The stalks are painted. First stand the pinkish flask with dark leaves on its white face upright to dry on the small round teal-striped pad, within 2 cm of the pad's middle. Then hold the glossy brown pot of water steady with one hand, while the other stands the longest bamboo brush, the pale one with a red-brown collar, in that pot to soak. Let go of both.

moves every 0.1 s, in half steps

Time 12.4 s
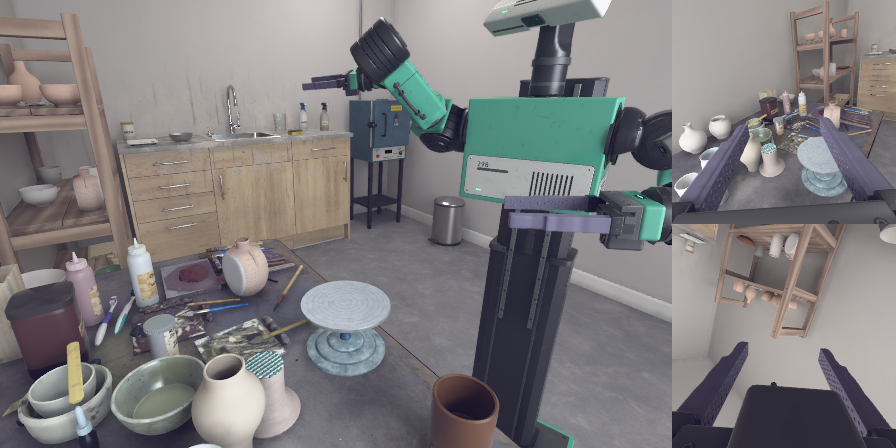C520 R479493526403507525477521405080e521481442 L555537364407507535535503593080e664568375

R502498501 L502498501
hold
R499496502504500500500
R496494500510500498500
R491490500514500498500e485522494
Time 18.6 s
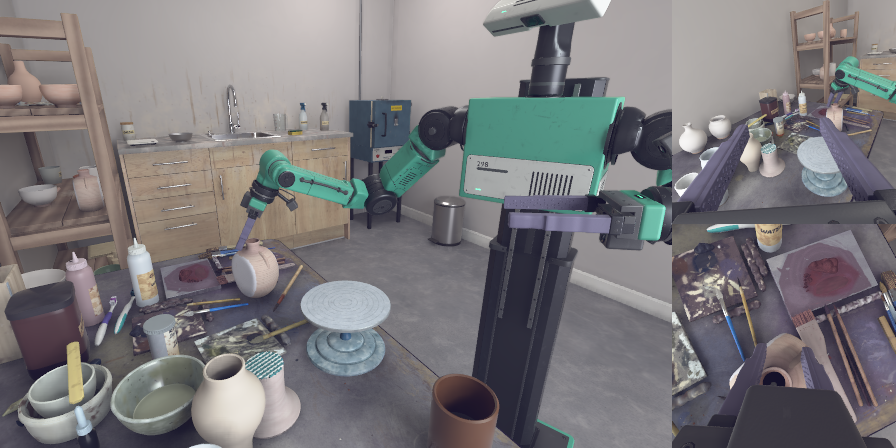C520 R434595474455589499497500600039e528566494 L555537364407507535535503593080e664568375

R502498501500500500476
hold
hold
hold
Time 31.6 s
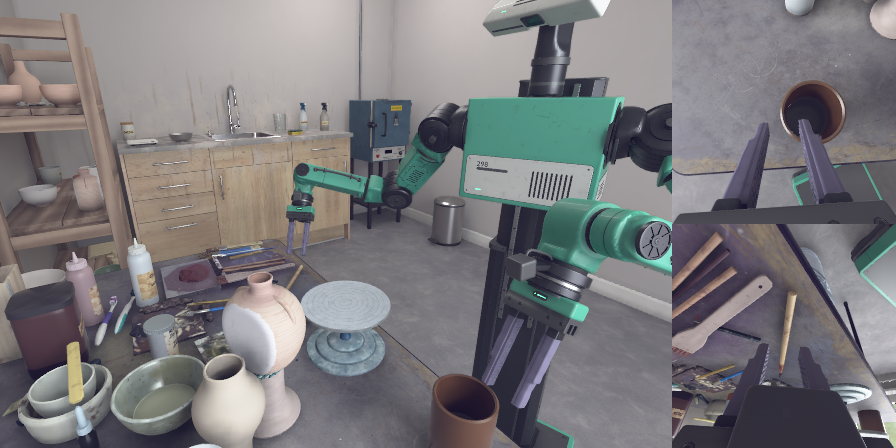C520 R468614500490585447598500482034e545566507 L553594344461589477449500586033e647559358

hold
hold
hold
R503498499 L504498502
R502496496
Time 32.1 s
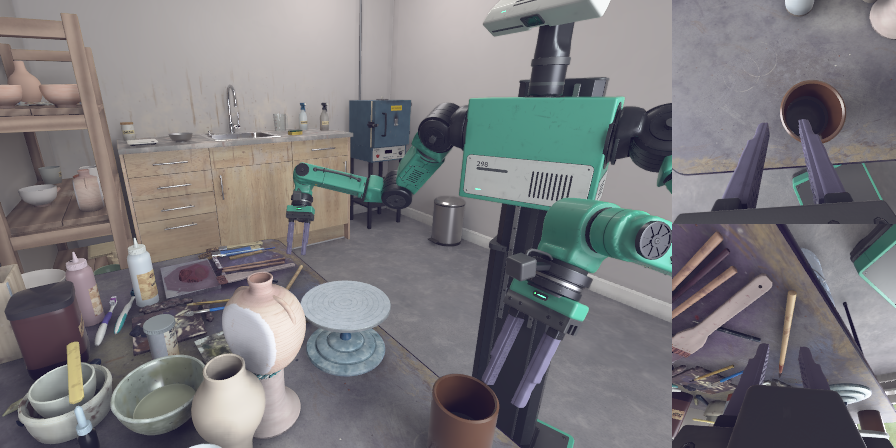C520 R468614500490585448598500482034e544566507 L553594344461589477449500586033e647559358

L504498500
hold
hold
hold
R503504499 L500504500
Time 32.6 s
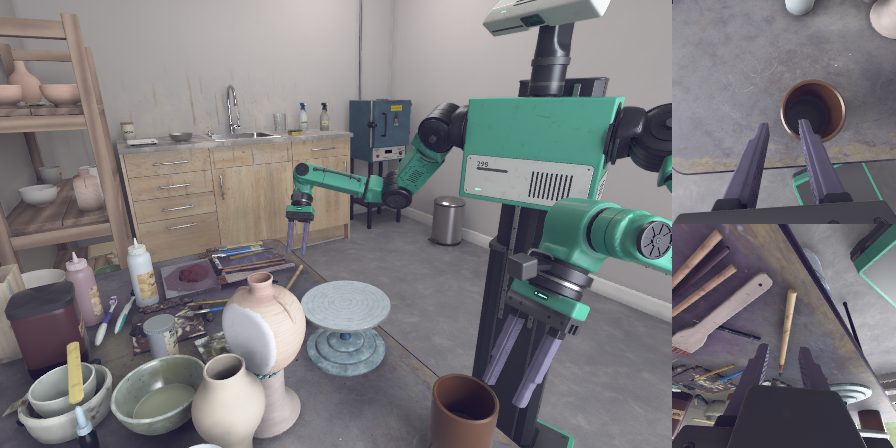C520 R468614499490585448598500482034e544566507 L554593344461589477449500586033e647559358

R502510495 L497508497
R501518487 L493518495
R500528480500500500497 L490526493
R500538476 L488534493
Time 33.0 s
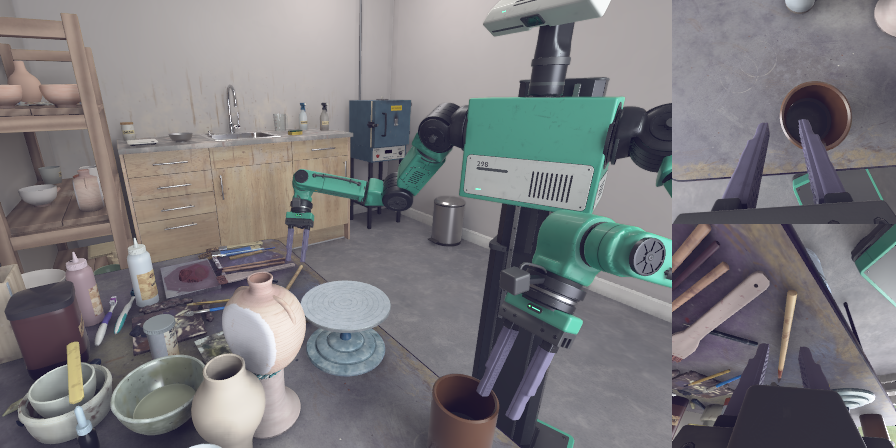C520 R468618497490585448598500482034e545567506 L552597343461589477449500586033e646560358

R499542473 L484536491500500500497
R500538476 L486534492
R500532480 L489528491
R500522485 L493520495
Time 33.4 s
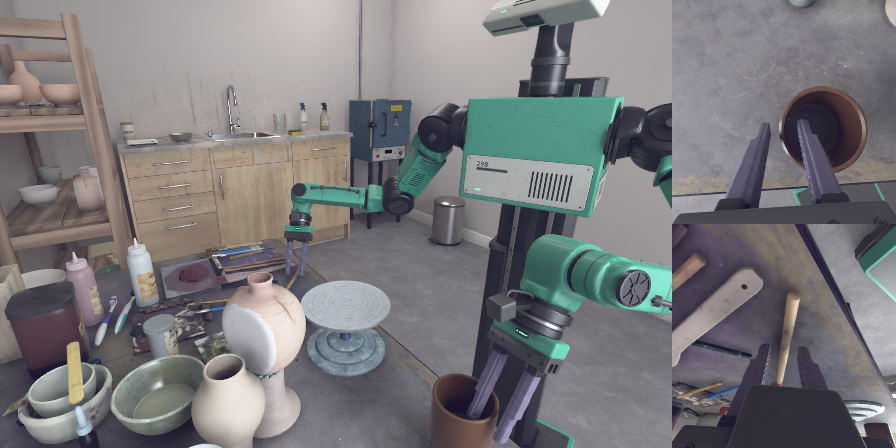C520 R467628491491585448598500482031e544569503 L548606340461589477449500586030e643562360

R501512492500502500500 L496510498
L500504500
R503500499
hold
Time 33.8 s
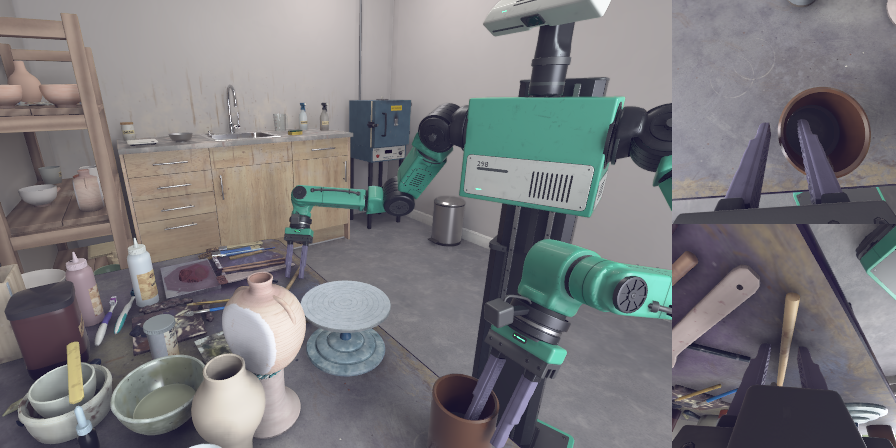C520 R467629490490585448598500481031e544569502 L547607340461589477449500586030e642562360

R503500499500500500469 L503498499500500500470
hold
hold
hold
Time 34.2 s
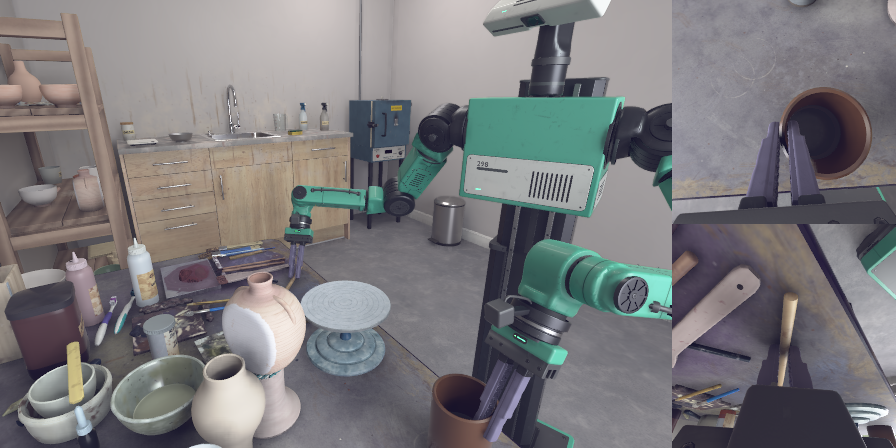C520 R467629490490585448598500481010e544570502 L547607340461589477449500586008e642562360

hold
hold
hold
hold
R504490500
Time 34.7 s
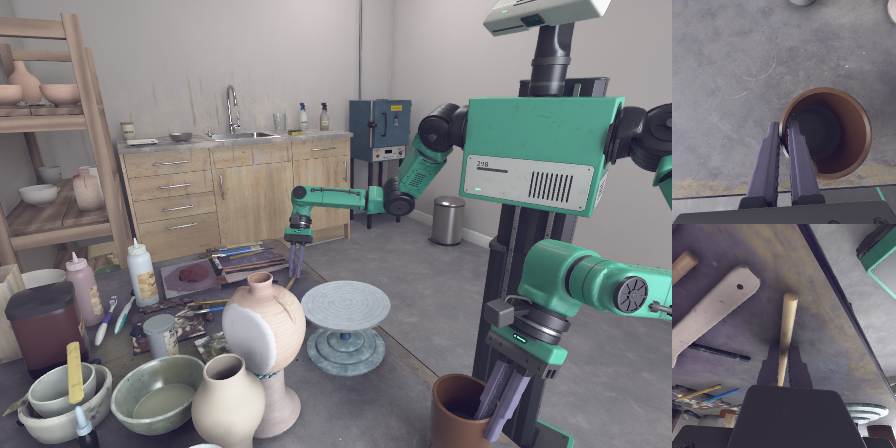C520 R467629490490585448598500481010e544570502 L547607340461589477449500586008e642562360

R504476500
R502456501501496503500
R500440500501492507500
R502426496503484512500
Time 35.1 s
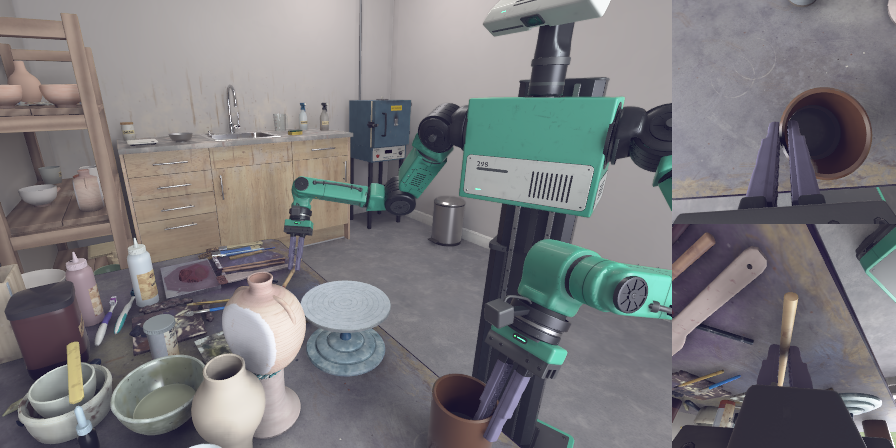C520 R467620490489585448599503484010e546569503 L547607340461589477449500586008e642562360

R503422488505476518500
R504424482506472522500e508492517
R503428473504470521500
R505430463504470521500
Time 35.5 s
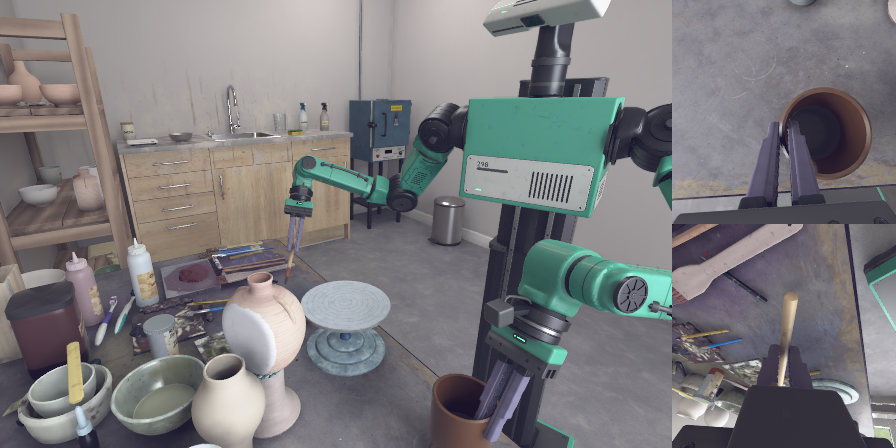C520 R467604486486585450598518504010e548568506 L547607340461589477449500586008e642563360

R506434452506470522500e502488514
R507440440506470522500e504482521
R510446428506470522500e497488512
R510452417506470522500e491498500
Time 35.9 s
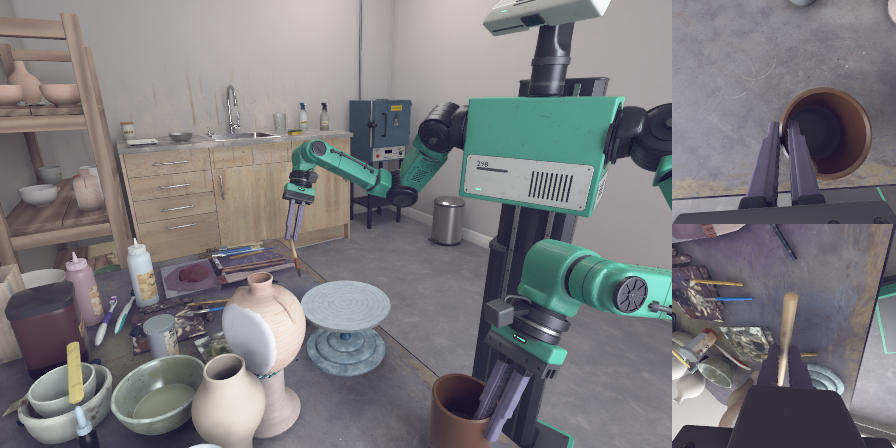C520 R468592475484586451592532524010e548565509 L547607340461589477449500586008e642562360

R512458409504472521500e486500496
R511460406504472521500
R511462406506470522500
R511462405506470522500
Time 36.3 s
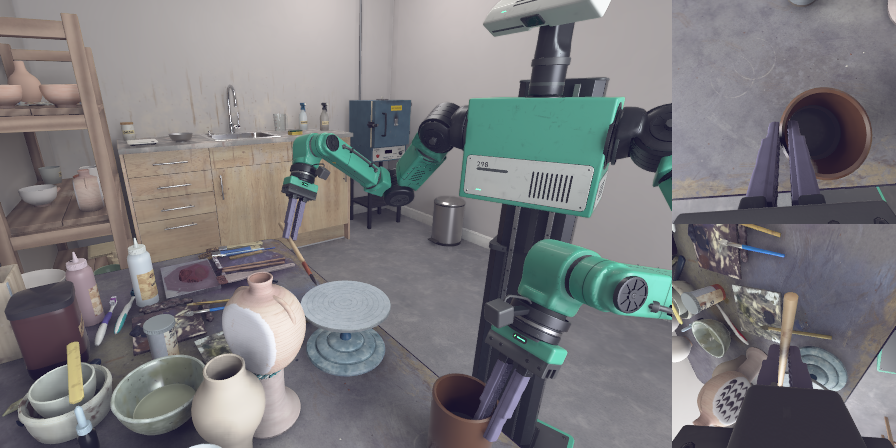C520 R470583455480585451578544545010e543564509 L547607340461589477449500586008e642562360

R511462405506472522500
R510460404504472521500
R511462405504470521500
R511462405505470524500e441474481
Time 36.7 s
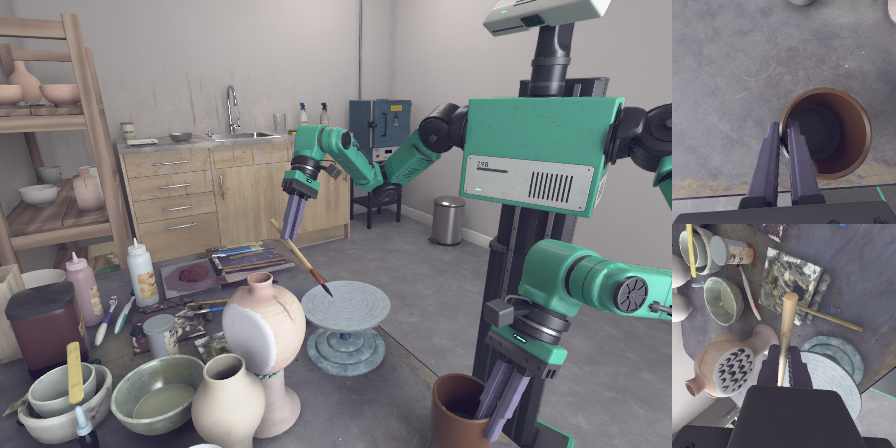C520 R472574431477584451554553565010e533560507 L547607340461589477449500586008e643562360

R510460402505470524500
R510458402504470521500
R511460405504470521500
R514462408504472521500
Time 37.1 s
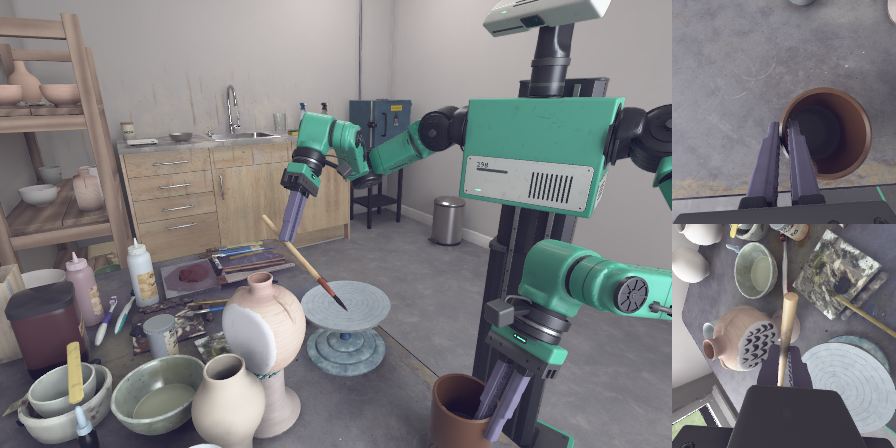C520 R475566409474582450529556577010e517548502 L547607340461589477449500586008e643563360

R514464412504472521500e448454453
R518466414504472521500e463494431
R526468411504470521500e471514417
R536470413505470524500
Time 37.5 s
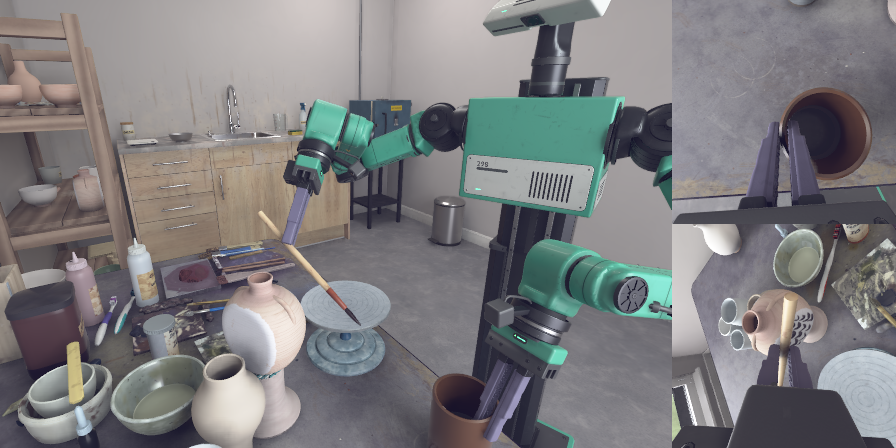C520 R479560390472580447502555583010e508544488 L547607340461589477449500586008e643562360

R541472417505470524500
R547476422506470522500
R555480426506470522500
R562484429504472521500
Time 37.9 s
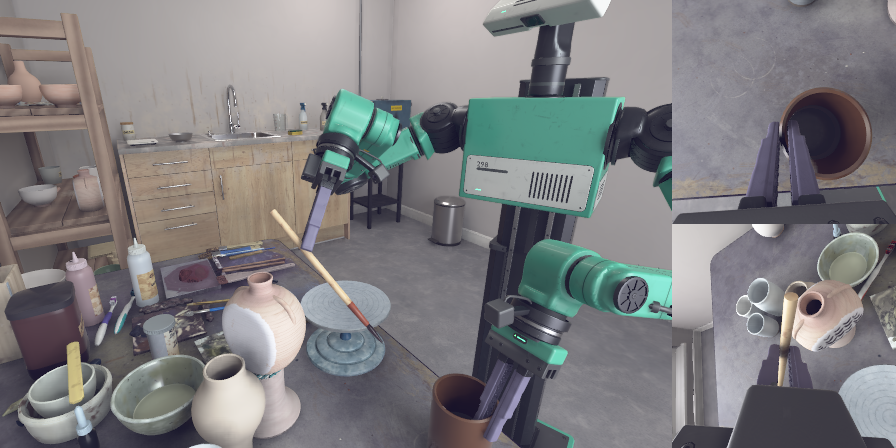C520 R489555373471578445474549583010e506546469 L547607340461589477449500586008e643562360

R568486434504472521500
R573490438506470522500
R578492442506470522500
R581494446504472521500
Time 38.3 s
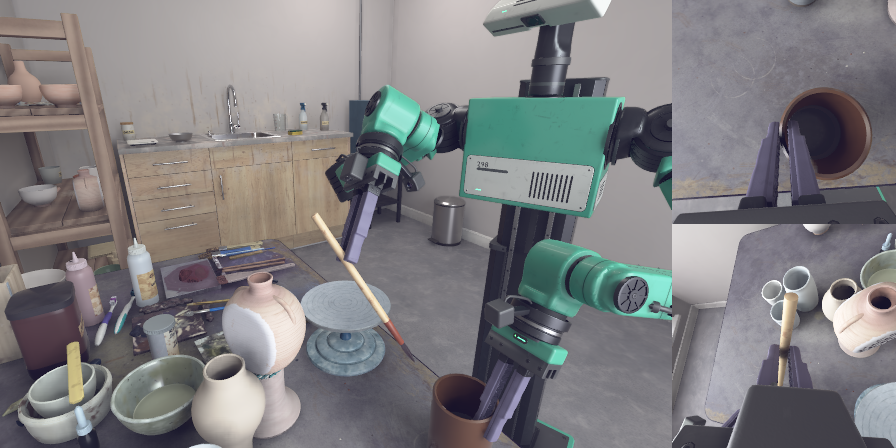C520 R505553358470576442449539577010e508546455 L548607340461589477449500586008e643562360

R581496450505474519500
R574498456505476518500
R563498462504480515500e512486457
R544498474502484510500
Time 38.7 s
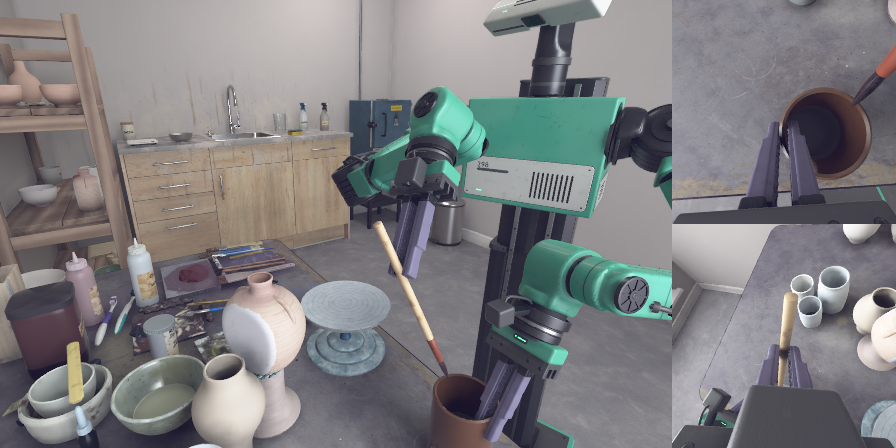C520 R520553348470574440431527567010e511544443 L548607340461589477449500586008e643562360

R526498485501490507500
R513498495
hold
hold
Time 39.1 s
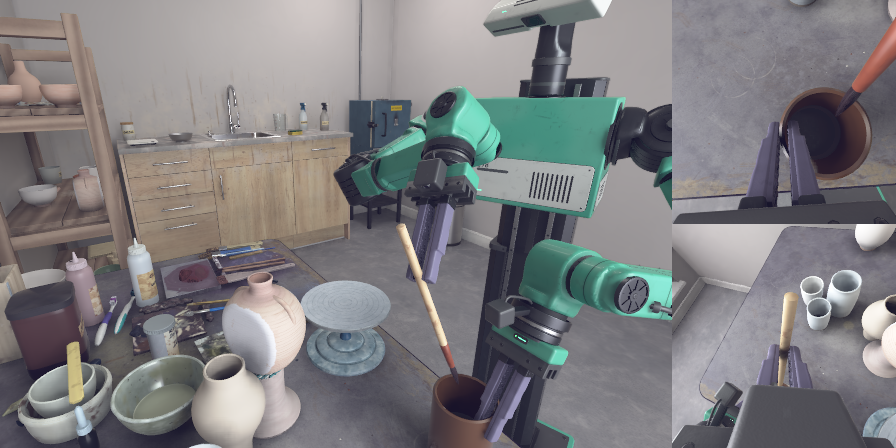C520 R524553346471574439427525564010e512543441 L548607340461589477449500586008e643562360

hold
hold
R500500504
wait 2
R499498502
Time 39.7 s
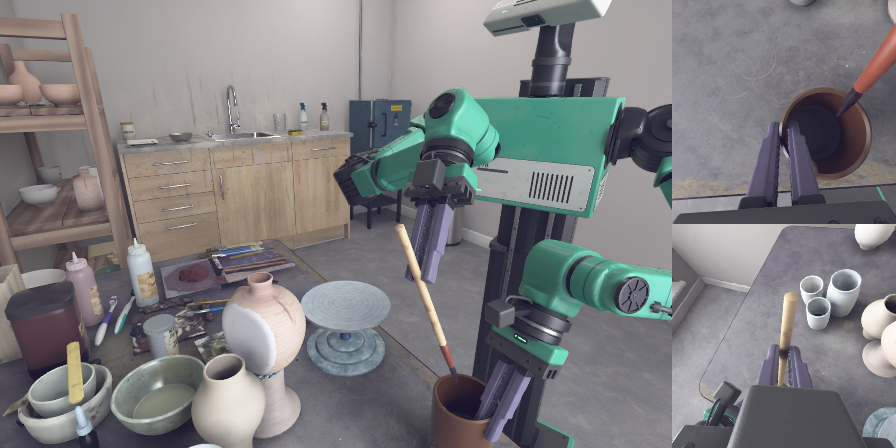C520 R524553346471574439428525564010e512543441 L548607340461589477449500586008e643562360

hold
hold
R503504503
R503510503
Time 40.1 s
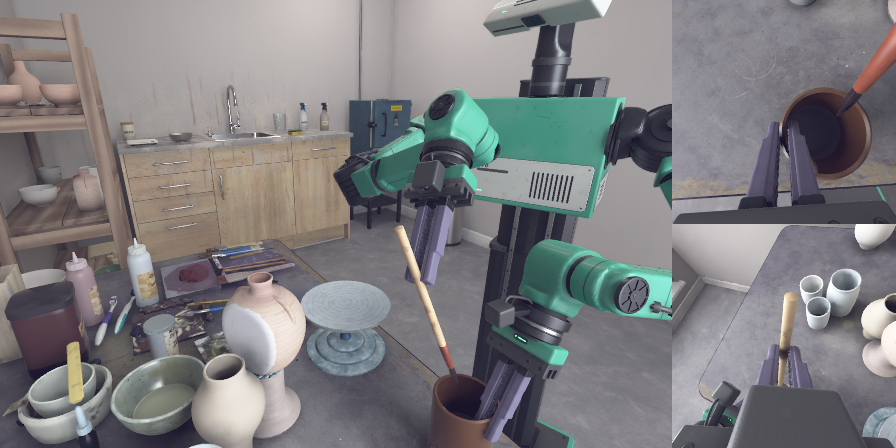C520 R524554346471574439428525564010e512543441 L548607340461589477449500586008e643562360

R505522502499500497500
R507532503500500496500
R509546504500498496500
R509556504500498496500
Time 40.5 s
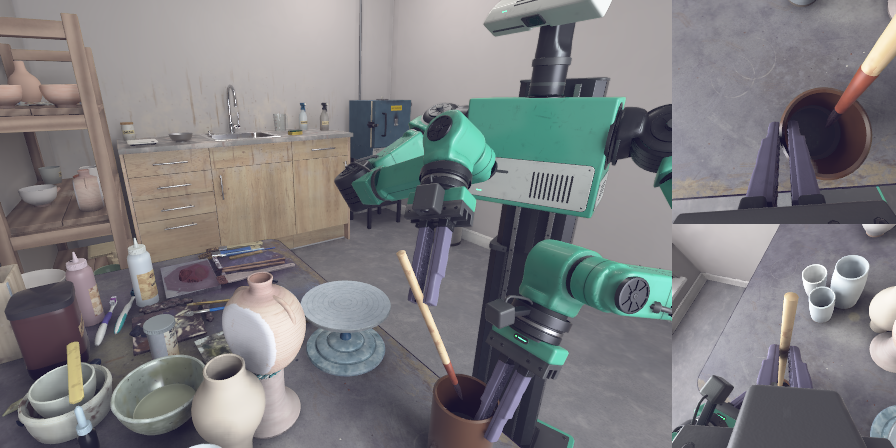C520 R525561346473574439428527564010e513547444 L548607340461589477449500586008e643562360

R509560504500500496500
R511560505502500495500
R511554505502500495500
R509548504500500496500
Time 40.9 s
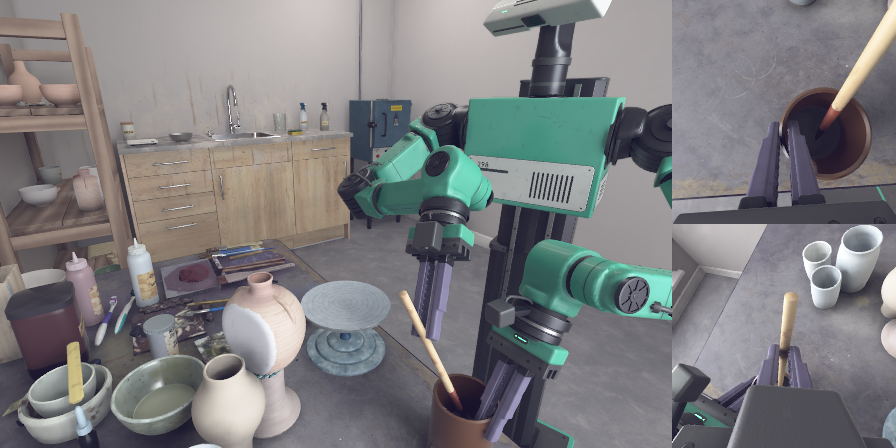C520 R527575347476576440429529564010e514553447 L548607340461589477449500586008e643562360

R507544503501500494500
R507542503501500494500e502510510
R509540504501500494500e502508510
R507534503500500496500
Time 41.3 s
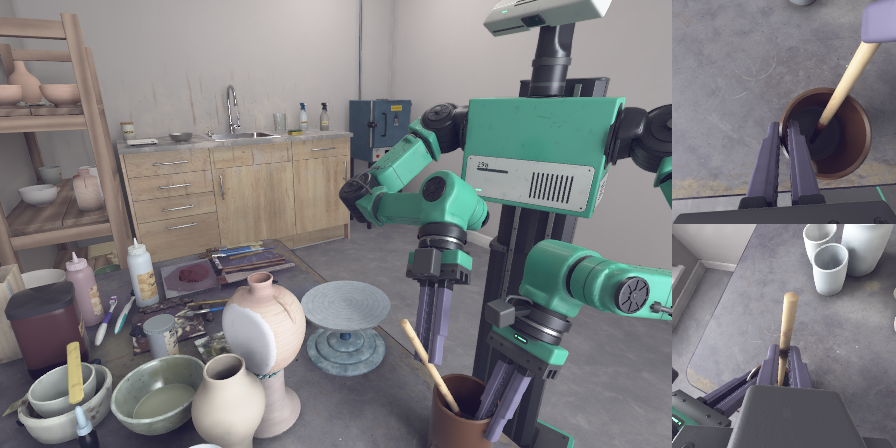C520 R529584347480577440431532564010e515556450 L548607340461589477449500586008e643563360

R505526502
R504516502501500498500
hold
hold
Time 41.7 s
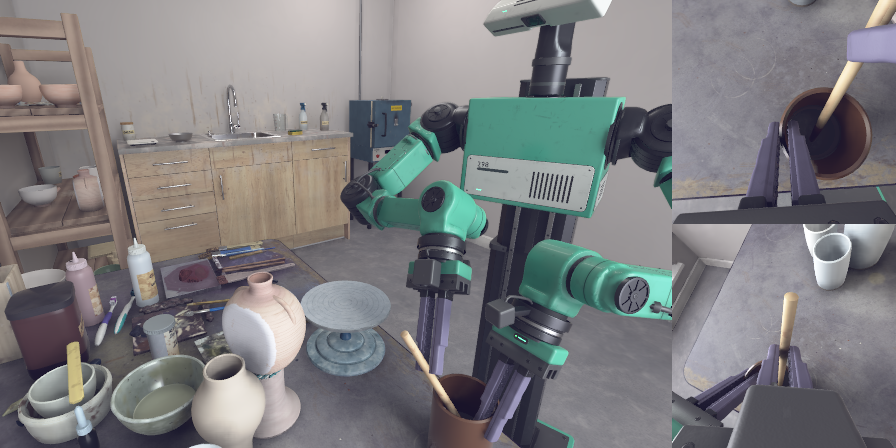C520 R529588347481578440431532565010e516557451 L548607340461589477449500586008e643562360

hold
R501498503500500500524
hold
hold
hold
